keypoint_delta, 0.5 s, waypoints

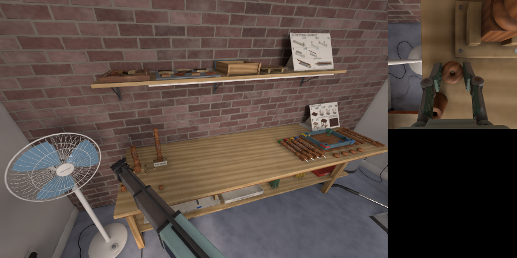R -472 835 726, -14 89 43, 96 0 29, 36. Base. Camera 872, 0 51 86, 100 0 0

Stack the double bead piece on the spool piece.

R520309527518499500447499486 B500500500
